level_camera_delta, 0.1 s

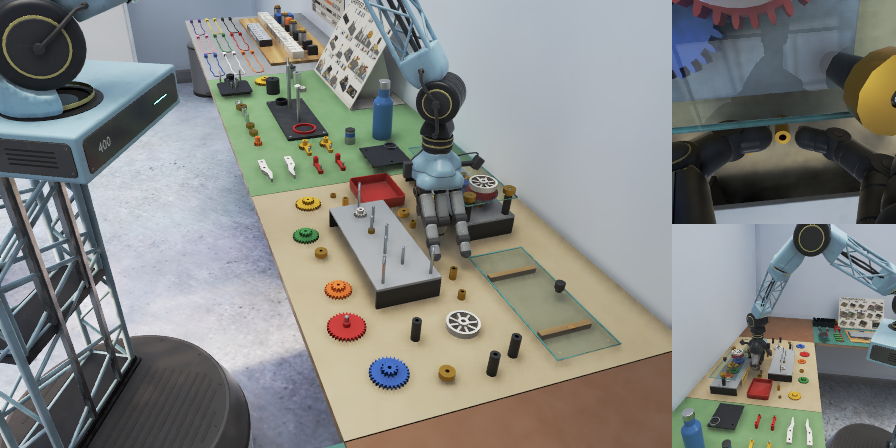R 199 644 983, 1 100 -5, 18 -5 -98, 20, tips 0 -23 158, 30 122 160, 0 20 160, -30 122 159. Base. Camera 666, 0 54 84, 100 0 0

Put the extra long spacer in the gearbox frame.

R501503500500500500492t500503500i500504496m500496500r500503497 B500500500
